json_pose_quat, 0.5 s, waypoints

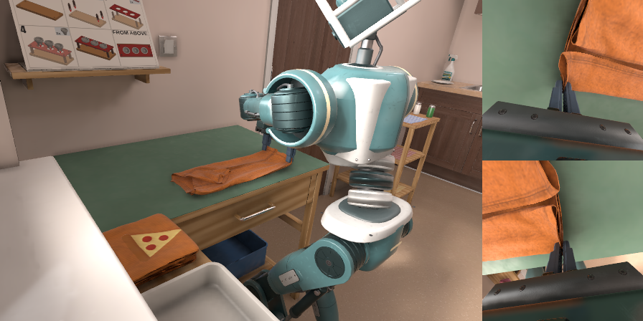R 335 -135 39, 0 7 -100, -2 -100 -7, 4. L 480 -139 39, 0 8 -100, 2 100 8, 5. Base. Camera -417 781 516, 69 -60 -39, -63 -77 7
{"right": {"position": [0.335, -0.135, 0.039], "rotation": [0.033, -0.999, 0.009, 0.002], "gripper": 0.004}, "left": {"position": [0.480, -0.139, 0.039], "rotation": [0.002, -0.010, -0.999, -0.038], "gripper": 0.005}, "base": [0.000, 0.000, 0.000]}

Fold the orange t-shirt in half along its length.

{"right": {"position": [0.335, -0.136, 0.091], "rotation": [0.018, -1.000, 0.010, 0.004], "gripper": 0.000}, "left": {"position": [0.480, -0.139, 0.091], "rotation": [0.001, -0.010, -1.000, -0.021], "gripper": 0.006}}
